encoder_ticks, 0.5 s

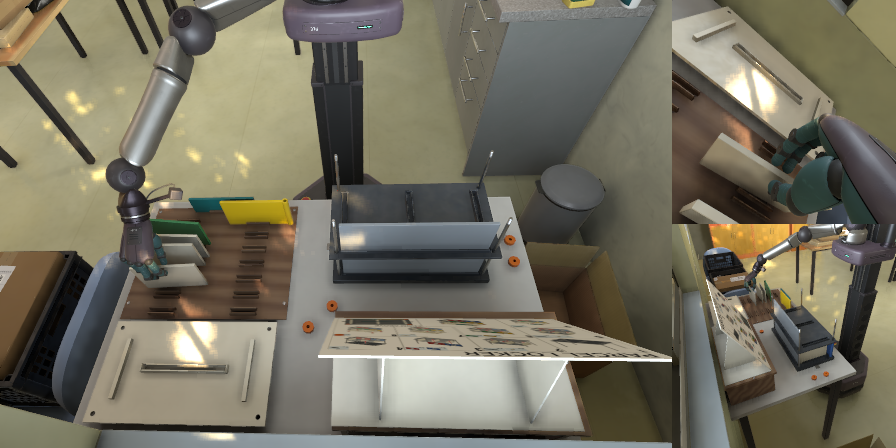R joints 62 107 66 34 -47 34 -53, 607 -416 104, -1 0 -100, 100 5 -1, 14, tips 15 32 125, 23 61 126, 6 61 125, -10 41 66, -22 39 60. Torso joints 928. Base. Camera 1056 71 917, -57 -6 -82, -3 100 -6
2751,3267,2798,2431,1512,2437,1450,14,15,32,125,23,61,126,6,61,125,-10,41,66,-22,39,60,928,0,0,2048

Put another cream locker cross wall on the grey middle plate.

2749,3269,2799,2428,1513,2436,1448,2,15,39,125,23,55,126,6,56,125,-10,40,66,-21,39,59,928,0,0,2048
